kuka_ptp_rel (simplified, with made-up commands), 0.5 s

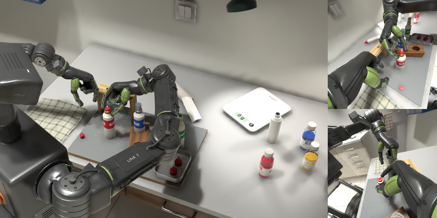R joints 81 4 -76 53 136 -92 -24, 404 84 145, -77 0 -63, -4 100 4, 18, tips 16 24 124, 15 70 126, 7 45 64, -10 43 57, -22 41 52. L joints 98 76 -92 131 88 -52 47, 390 180 136, -13 -38 -92, -95 31 1, 21, tips 15 -21 124, 15 -71 125, 7 -43 74, -10 -40 66, -22 -39 60. Torso joints 273. Base. Camera -291 -846 1187, 53 51 -67, 69 -72 0

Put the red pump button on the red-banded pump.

R: PTP_REL {A1 0.63, A2 -0.14, A3 0.41, A4 -0.82, A5 0.19, A6 -0.87, A7 0.13}
R: GRIP(23.2)
R: SET_middle({middle_x -0.2, middle_y -1.2, middle_z 9.3})
R: SET_ring({ring_x 0.1, ring_y -2.5, ring_z 5.0})
R: SET_little({little_x 0.3, little_y -0.7, little_z 3.8})
L: PTP_REL {A1 -11.55, A2 1.14, A3 -3.38, A4 -3.15, A5 16.78, A6 9.06, A7 -34.29}
L: GRIP(17.0)
L: SET_thumb({thumb_x 0.1, thumb_y -0.8, thumb_z 0.6})
L: SET_index({index_x 0.2, index_y -0.3, index_z 0.6})
L: SET_middle({middle_x 0.1, middle_y 0.3, middle_z 0.9})
L: SET_ring({ring_x 0.1, ring_y -0.1, ring_z 0.8})
